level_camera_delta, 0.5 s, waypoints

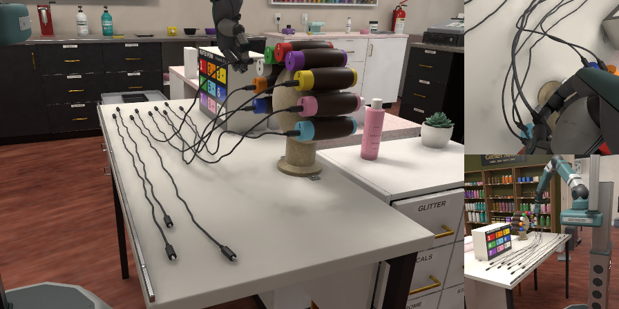R 33 110 760, 50 63 -60, -6 71 70, 0, tips 17 35 106, 19 55 109, 6 45 62. Camera 370, 1 36 93, 100 -2 0

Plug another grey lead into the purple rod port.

R555504520495479507499t503520487i506477481m500500500
